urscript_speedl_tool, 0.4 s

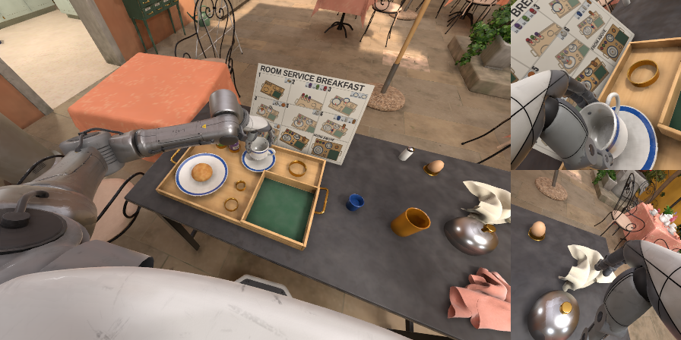R 667 451 179, 0 100 -1, 77 0 64, 104, tips 9 -10 133, 26 112 135, 7 113 135, -11 43 72. L 13 542 493, -1 100 0, -84 -1 -54, 65, tips 12 -11 134, 26 -92 136, 7 -92 135, -11 -46 61. Base. Head 14 54. Camera 1458, 0 81 58, 100 0 0

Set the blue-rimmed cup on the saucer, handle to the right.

speedl(in_tool([0.000, 0.000, 0.000, 0.00, 0.00, 0.00]), a=5) # right
rq_move(0) # right
set_thumb([0.000, 0.000, 0.000]) # right
set_index([0.000, 0.000, 0.000]) # right
set_middle([0.000, 0.000, 0.000]) # right
set_ring([0.000, 0.000, 0.000]) # right
speedl(in_tool([0.002, -0.001, 0.027, 0.00, 0.00, 0.00]), a=5) # left
rq_move(131) # left
set_thumb([0.000, 0.000, 0.000]) # left
set_index([0.000, 0.000, 0.000]) # left
set_middle([0.000, 0.000, 0.000]) # left
set_ring([0.000, 0.000, 0.000]) # left
set_base([0.000, 0.000, 0.000])
set_head([0.00, 0.00])
